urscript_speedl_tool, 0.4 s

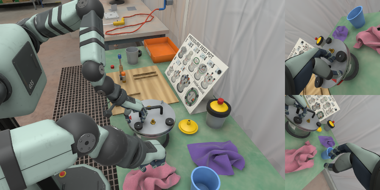R 4 459 270, 0 100 0, 84 0 55, 22, tips 13 22 105, 20 56 105, 5 56 105, -8 34 56. L -44 553 520, 0 100 1, -99 0 -15, 38, tips 13 -14 105, 20 -64 106, 5 -65 105, -8 -34 55. Camera 719, -2 63 77, 100 3 0

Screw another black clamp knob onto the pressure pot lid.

speedl(in_tool([-0.002, 0.001, 0.001, 0.00, 0.00, 0.00]), a=5) # right
rq_move(185) # right
set_thumb([0.000, 0.000, 0.000]) # right
set_index([0.000, 0.000, 0.000]) # right
set_middle([0.000, 0.000, 0.000]) # right
set_ring([0.000, 0.000, 0.000]) # right
speedl(in_tool([0.113, 0.002, -0.001, 0.00, 0.00, -0.02]), a=5) # left
rq_move(135) # left
set_thumb([0.000, 0.000, 0.000]) # left
set_index([0.000, 0.000, 0.000]) # left
set_middle([0.000, 0.000, 0.000]) # left
set_ring([0.000, 0.000, 0.000]) # left
